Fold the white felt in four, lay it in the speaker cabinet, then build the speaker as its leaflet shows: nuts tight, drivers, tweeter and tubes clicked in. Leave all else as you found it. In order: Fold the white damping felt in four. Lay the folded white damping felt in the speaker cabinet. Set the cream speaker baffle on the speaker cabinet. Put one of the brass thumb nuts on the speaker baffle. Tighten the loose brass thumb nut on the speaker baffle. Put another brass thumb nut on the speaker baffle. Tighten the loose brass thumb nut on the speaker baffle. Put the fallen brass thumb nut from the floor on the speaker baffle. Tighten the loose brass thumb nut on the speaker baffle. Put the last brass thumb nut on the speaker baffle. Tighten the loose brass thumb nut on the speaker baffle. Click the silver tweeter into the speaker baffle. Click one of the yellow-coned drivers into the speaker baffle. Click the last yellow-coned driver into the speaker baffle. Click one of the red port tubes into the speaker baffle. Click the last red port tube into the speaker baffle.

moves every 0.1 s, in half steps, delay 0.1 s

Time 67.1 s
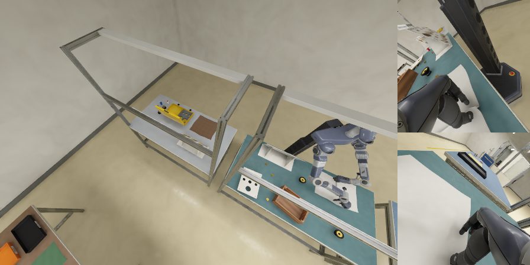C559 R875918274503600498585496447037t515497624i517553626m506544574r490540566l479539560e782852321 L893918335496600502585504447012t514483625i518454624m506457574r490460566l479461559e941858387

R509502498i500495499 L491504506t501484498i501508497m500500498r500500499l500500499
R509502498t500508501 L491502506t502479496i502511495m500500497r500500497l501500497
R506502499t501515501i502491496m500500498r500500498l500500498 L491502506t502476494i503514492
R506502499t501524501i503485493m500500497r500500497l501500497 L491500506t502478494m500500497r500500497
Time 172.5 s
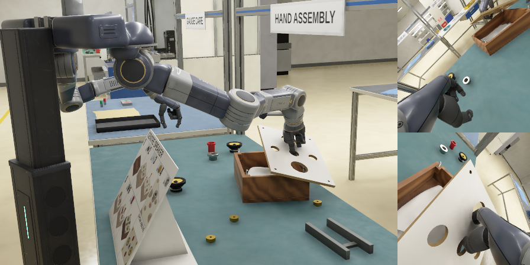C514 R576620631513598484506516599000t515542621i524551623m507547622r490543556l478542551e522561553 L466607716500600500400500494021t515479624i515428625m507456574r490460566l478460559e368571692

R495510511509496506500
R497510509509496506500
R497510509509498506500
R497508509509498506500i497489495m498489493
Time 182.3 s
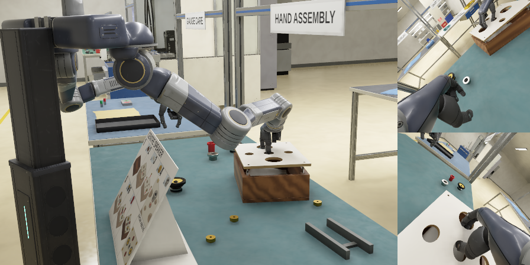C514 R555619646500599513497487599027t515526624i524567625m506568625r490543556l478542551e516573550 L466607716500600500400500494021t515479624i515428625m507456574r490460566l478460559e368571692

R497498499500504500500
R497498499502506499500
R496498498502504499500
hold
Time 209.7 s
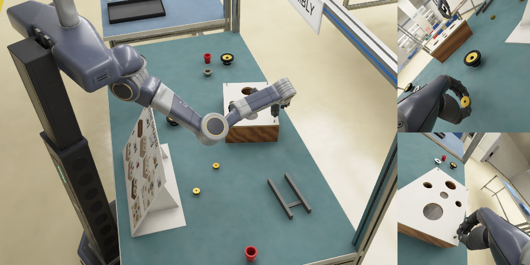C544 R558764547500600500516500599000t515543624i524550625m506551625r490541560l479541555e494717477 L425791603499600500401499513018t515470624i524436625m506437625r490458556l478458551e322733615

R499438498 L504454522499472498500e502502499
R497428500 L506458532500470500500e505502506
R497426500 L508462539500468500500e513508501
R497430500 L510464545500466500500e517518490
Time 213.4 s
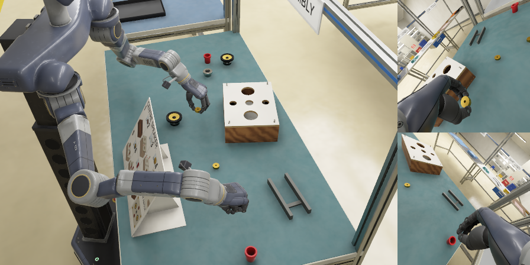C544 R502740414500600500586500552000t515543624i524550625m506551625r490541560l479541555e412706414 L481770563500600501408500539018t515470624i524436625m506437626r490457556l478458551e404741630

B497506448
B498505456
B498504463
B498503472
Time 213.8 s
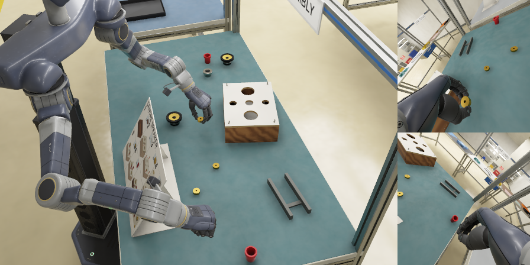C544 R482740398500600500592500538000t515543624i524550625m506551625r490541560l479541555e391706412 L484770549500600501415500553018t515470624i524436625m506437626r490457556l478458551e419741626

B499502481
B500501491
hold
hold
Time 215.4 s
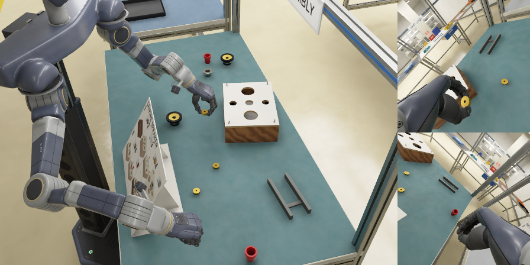C544 R475740394500600500594500534000t515543624i524550625m506551625r490541560l479541555e383706412 L489755545500600500401500510018t515470624i524436625m506437626r490457555l478458551e434746610

L524468505500464500500e561476475
L526470506502462499500
L529472506502462499500
L531478505500466500500e550470481
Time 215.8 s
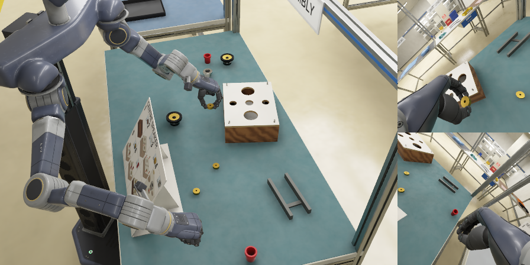C544 R475740394500600500594500534000t515543624i524550625m506551625r490541560l479541555e383706412 L495748546500600500402500482018t515470624i524436625m506437626r490457555l478458551e447741604

L530484503499470498500e571434515
L533488508499468498500e583402536
L537494513500464500500e573400526
L537504510500462500500t503484495m500508496e551424505
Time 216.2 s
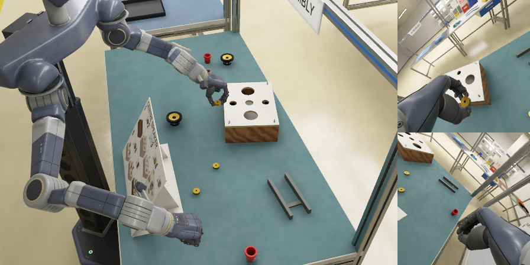C544 R475740394500600500594500534000t515543624i524550625m506551625r490541560l479541555e383707412 L502745546500600500409500458018t515470624i524436625m506437626r490457555l478458551e462728605

L534514505500462500500e535452490
L528522504498464501500e524470482
L521530505500464500500e519478481
L515534504499462498500e516482478
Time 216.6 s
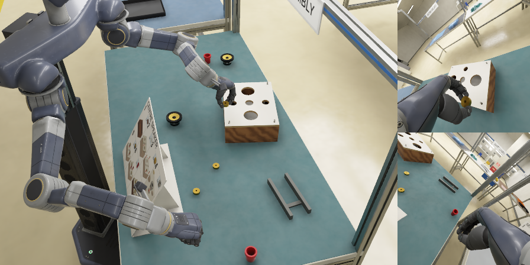C544 R475740394500600500594500534000t515543624i524550625m506551625r490541560l479541555e383707412 L509749548500600500425500434018t516470624i524436625m507438625r490457555l478458551e470716604

L511538505499462498500e514488475
L508544504500470500500e509494479
L505548504500480500500e503504483
L501548502500488500500e497512490
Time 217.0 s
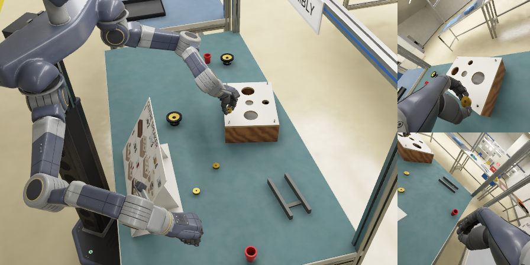C544 R475740394500600500594500534000t515543624i524550625m506551625r490541560l479541555e383706412 L512759548500600500443500418018t516470624i524436625m507438625r490457555l478458551e473713600

L498542501t500483495m499507498
L498528501
L500512503
hold
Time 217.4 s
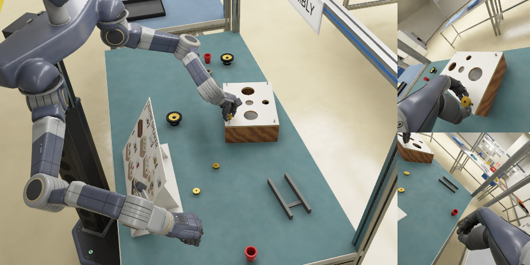C544 R475740394500600500594500534000t515543624i524550625m506551625r490541560l479541555e383707412 L512766548500600500447500415018t515470624i524436625m506437625r490457555l478458551e472716598

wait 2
L498500501
L499502498
L499504498
L498506501
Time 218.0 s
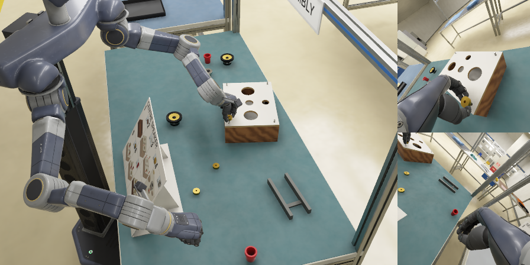C544 R475740394500600500594500534000t515543624i524550625m506551625r490541560l479541555e383706412 L512767548500600500446500416018t515470624i524436625m506437625r490457555l478458551e472716598

L498508504
L498508504
L500506503
L498506501
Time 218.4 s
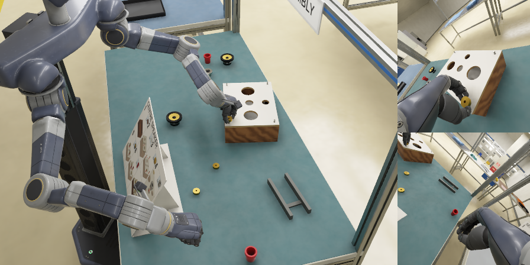C544 R475740394500600500594500534000t515543624i524550625m506551625r490541560l479541555e383706412 L512769548500600500446500416018t515470624i524436625m506437625r490457555l478458551e471717598

L498504501
hold
hold
hold
hold
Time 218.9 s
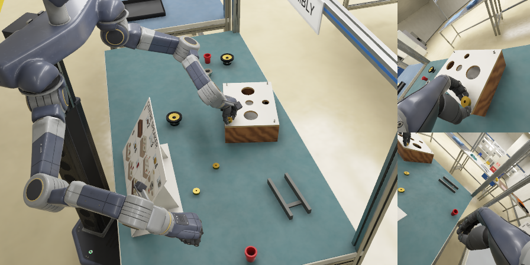C544 R475740394500600500594500534000t515543624i524550625m506551625r490541560l479541555e383706412 L513770548500600500446500416018t515470624i524436625m506437625r490457555l478458551e471718598

hold
L496498501
hold
hold
L498502501
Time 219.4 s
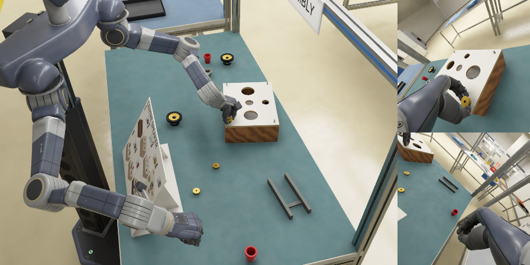C544 R475740394500600500594500534000t515543624i524550625m506551625r490541560l479541555e383706412 L512770548500600500446500416018t515469624i524436625m506437626r490457555l478458551e471718598

L498504501
L497506502
L497506502500508500500
L498504501498548501500e495486541
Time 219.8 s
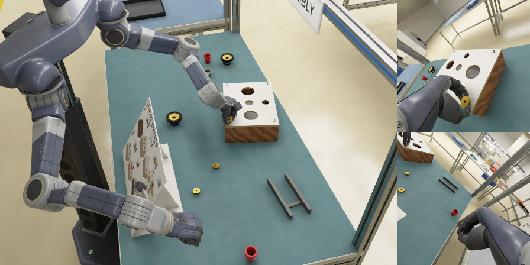C544 R475740394500600500594500534000t515543624i524550625m506551625r490541560l479541555e383706412 L512771548500600500446500416018t515469624i524436625m506437626r490457555l478458551e471718598

L498500501498590501500
L497498502499610498500e477462598
L496498501499614498500
L497500500500616500500e463446596
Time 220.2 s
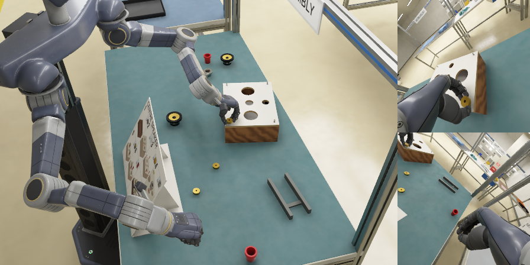C544 R475740394500600500594500534000t515543624i524550625m506551625r490541560l479541555e383707412 L513771548500600500410500457018t515469624i524435625m506437626r490457555l478458551e468713612

L496500498500614500500t501485495m500509496
L494498499498602501500e479426560
L493500498498590501500
L493500498498578501500
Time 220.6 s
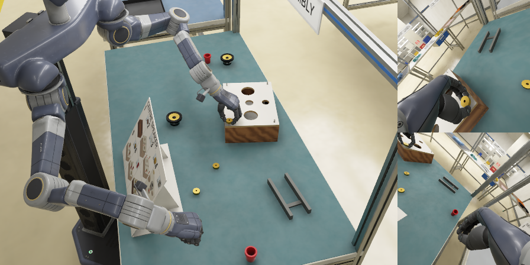C544 R475740394500600500594500534000t515543624i524550625m506551625r490541560l479541555e383706412 L512771548500600501407500538018t514469624i524435625m506437625r490457555l478458551e461700630

L494498499498560501500e520422490
L494498499498548501500
L496498498498542501500
L497498500498540501500t503485496e494534505
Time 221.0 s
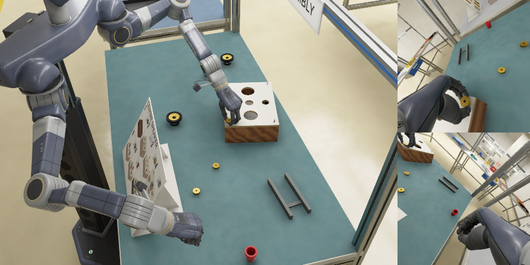C544 R475740394500600500594500534000t515543624i524550625m506551625r490541560l479541555e383707412 L512771548500600501436500577018t514469624i524435625m506437625r490457555l478458551e464683630

L496498498498542501500e479576515
L496498498500556500500e478602504
L494498499500570500500
L494498499498576501500
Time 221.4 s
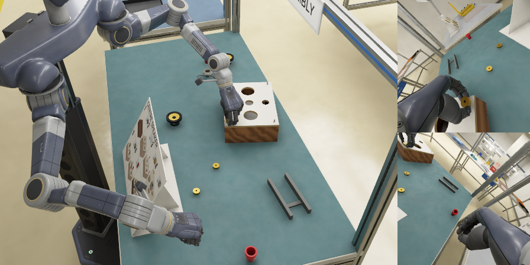C544 R475740394500600500594500534000t515543624i524550625m506551625r490541560l479541555e383706412 L513771548501600500466500594018t515470624i523436625m506438625r490457555l478458551e461696632

L494500499501590502500
L494500499501606502500e558508416
L496498501500614500500
L496498501500616500500e566484383
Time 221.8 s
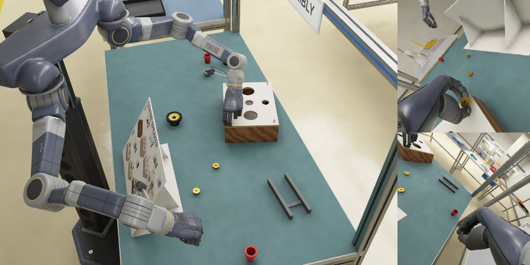C544 R475740394500600500594500534000t515543624i524550625m506551625r490541560l479541555e383706412 L513771548500600500531500595018t514470624i523436625m506438625r490457555l478458551e467704621

L496498501503616500500t503483495m500507497
L496498501503616500500
L496498501503616500500e530478372
L496498501502614499500
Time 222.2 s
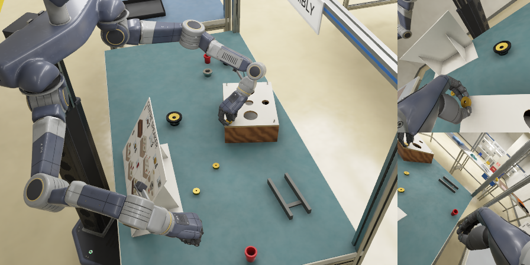C544 R475740394500600500594500534000t515543624i524550625m506551625r490541560l479541555e383706412 L513771548500600499593500538018t516471625i523437625m506438625r490457555l478458551e478701596

L497498502502578499500
L497496502503532500500t499483495m501505498
hold
hold
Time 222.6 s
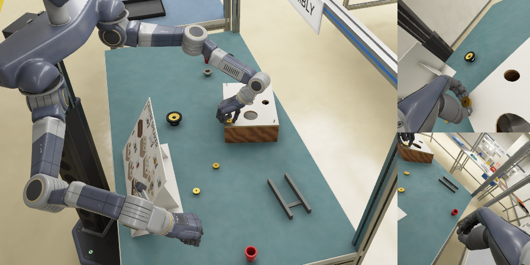C544 R475740394500600500594500534000t515543624i524550625m506551625r490541560l479541555e383707412 L512771547500600499598500482018t517471625i523436625m506439625r490457555l478458551e481698582

L495498504502498499500t499485495i499507498m500504498
L495498504502490499500t500494498i500503499m500502499
L496498505502454499500t501500500i500499500m499500500
L498498504502416499500t501501500i500498500m500498500e494510556
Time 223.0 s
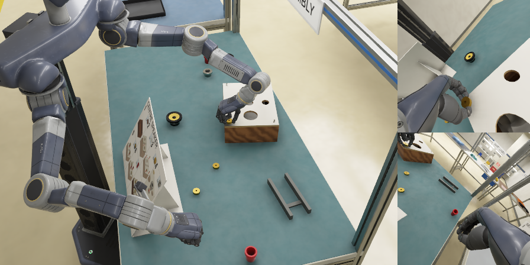C544 R475740394500600500594500534000t515543624i524550625m506551625r490541560l479541555e383706412 L512771548500600499599500484019t516472624i524437625m507439625r490457555l478458551e481698583

L498500504500398500500t501502500i500496500m500497500
L498500507500394500500t502501500m500497500e477518598
L499498506500394500500i500499500
L500498503500394500500i500501500m500499500e455516605
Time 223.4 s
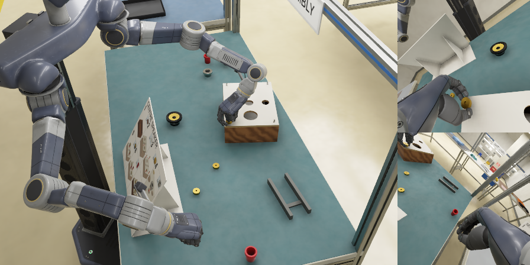C544 R475740394500600500594500534000t515543624i524550625m506551625r490541560l479541555e383706412 L512772548500600500586500550025t516475625i524434625m507436625r490457555l478458551e477701600

L500498503500392500500
L500498503500392500500i500500501m500498500r500501502l500501501e443510591
L501498502499394498500t499500499m500498500
L501498502499398498500t499500500i500499500m500498500e460470564
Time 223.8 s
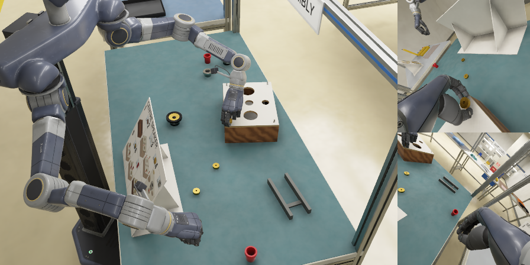C544 R475740394500600500594500534000t515543624i524550625m506551625r490541560l479541555e383706412 L512771548499600501525500597026t517475625i524434625m506434625r490458556l478458551e466704622

L498498501499416498500r500500502l500500501
L498496501499438498500i500499500l501502503e497450520
L500498500499448498500r500501506l501502505
L500498500499450498500l501501503e516432495
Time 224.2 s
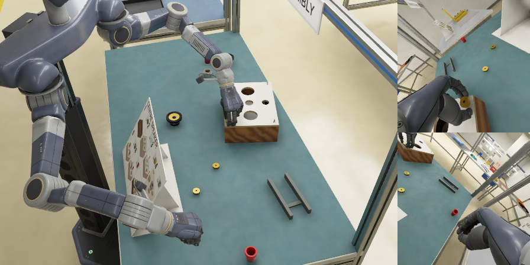C544 R475740394500600500594500534000t515543624i524550625m506551625r490541560l479541555e383706412 L512771548500600500464500593027t516475625i524433625m506432625r490458558l478459553e461696632

L497498500500454500500t499499500r500500504
L496498501500456500500r500500502l500500502
L496500501498456501500r500500502e504506495
L498498501498456501500
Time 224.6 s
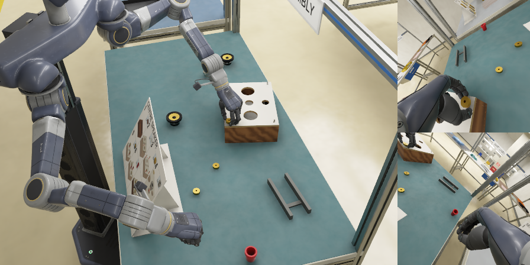C544 R475740394500600500594500534000t515543624i524550625m506551625r490541560l479541555e383706412 L512771548500600501434500575027t515474625i524433625m506432625r490459564l478461556e464685630

L498498501500454500500r500500502l501500502
L498500501502434499500
L501500502502408499500e506584468
L501498502499396498500
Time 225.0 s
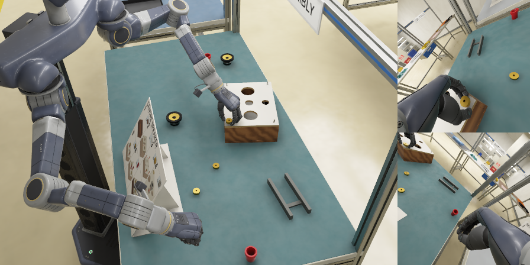C544 R475740394500600500594500534000t515543624i524550625m506551625r490541560l479541555e383707412 L512772548499600500410499544027t515474625i524433625m506432625r490459566l479461559e462696631

L500498500499396498500e532562422
L499500498502396499500
L498500501503394500500e536544400
L497500502501394502500
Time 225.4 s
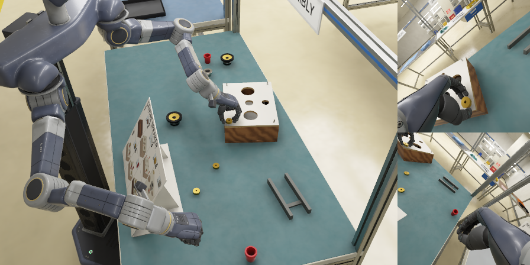C544 R475740394500600500594500534000t515543624i524550625m506551625r490541560l479541555e383706412 L513771548501600499405500469027t515474625i524433625m506432625r490459566l479461559e467711616

L496500501501400502500e522528407
L493502500501436502500
L496500501501476502500
hold
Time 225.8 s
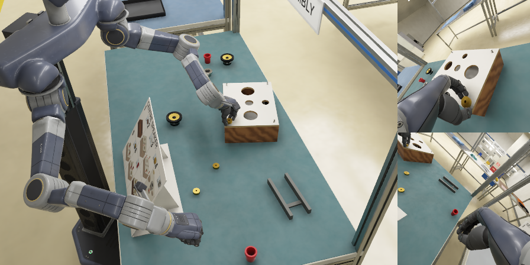C544 R475740394500600500594500534000t515543624i524550625m506551625r490541560l479541555e383707412 L512771548500600500445500416027t515474625i524433625m506432625r490459566l479461559e471717599

hold
hold
hold
L501500502
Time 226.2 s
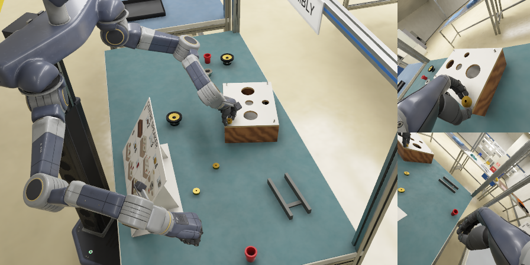C544 R475740394500600500594500534000t515543624i524550625m506551625r490541560l479541555e383706412 L512771548500600500447500415027t515474625i524433625m506432625r490459566l479461559e471717598

L501500502
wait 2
Lt500495500i500503500m500503500
Lt500494500i500505500m500505500
Lt500494500i500505500
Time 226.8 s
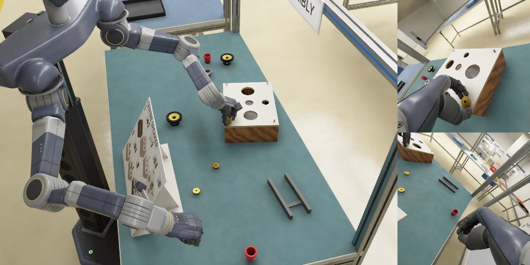C544 R475740394500600500594500534000t515543624i524550625m506551625r490541560l479541555e383706412 L512771548500600500447500415025t515473625i524433625m506432625r490459566l479461559e471717598

Lt500500499i500503500m500505500
Lt501494498m500501499
Lt501487496i499505498m500504498r500500498l500500499
Lt502480494i499508497m499506497r500500497l500500497
Lt502480494m499507497l501500497
Lr500500497
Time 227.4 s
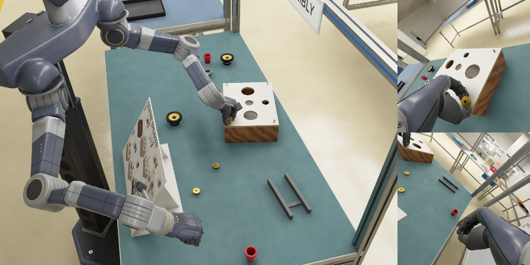C544 R475740394500600500594500534000t515543624i524550625m506551625r490541560l479541555e383706412 L512771548500600500447500415019t515471624i524436625m506436625r490459565l479461558e471717598

Li498509498r500500497l501499498
Ll500500498
Lr500500497l500500498
L500498503500504500500l500500498
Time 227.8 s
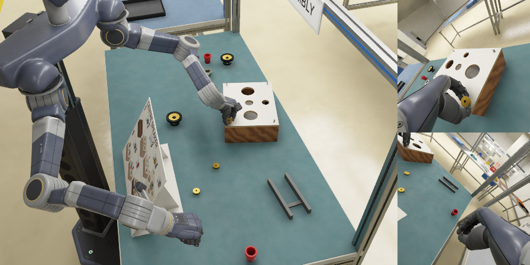C544 R475740394500600500594500534000t515543624i524550625m506551625r490541560l479541555e383706412 L512771548500600500447500415019t514470624i524436626m506437625r490459561l479460555e471717598

L500498503500540500500
L500498503499580498500i499509497r500499497l500499498e488478568
L500498503499598498500
L500498503500604500500t502483495i499508497m500505498e476458592
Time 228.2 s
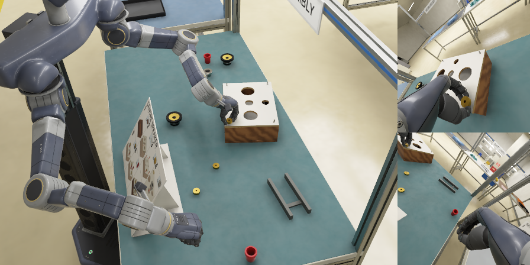C544 R475740394500600500594500534000t515543624i524550625m506551625r490541560l479541555e383706412 L512771548500600500418500443018t514470624i524437626m506437625r490459558l479460552e470715606

L501498502500604500500t502481495i499509497m500506498r500499498l500499499
L500498500500604500500e467444584
L498498501498604501500l500499499
L497500500498602501500r499499499e487420547
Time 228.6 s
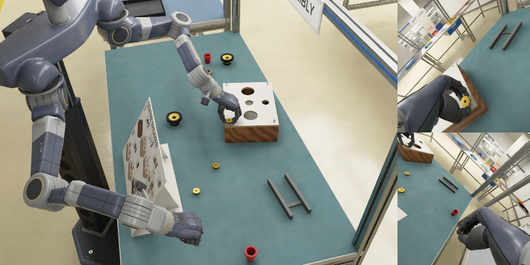C544 R475739394500600500594500534000t515543624i524550625m506551625r490541560l479541555e383706412 L512771548500600501402499517018t515470625i524436625m506437625r490458556l478459551e464705625

L497500500497580500500
L497498500497556500500e511432502
L497500500497544500500t502485496i498509498m500505498
L496500498498540501500t502488496i498508498m500504498
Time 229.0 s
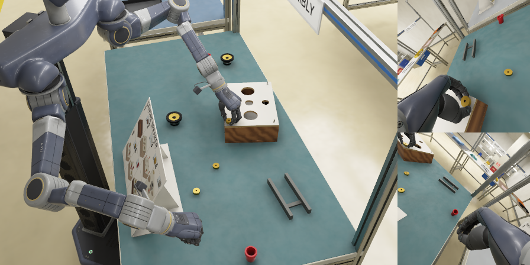C544 R475740394500600500594500534000t515543624i524550625m506551625r490541560l479541555e383707412 L512771548500600501425500566018t514469625i524436625m506437625r490457556l478458551e463689631

L497498500500540500500t502486496m500505498
L500500500500542500500t502484495i499509497m500506498e498518501
L499500498500544500500t501488497i499508498m500504499e482572516
L497498500499546498500t501486496e476590515
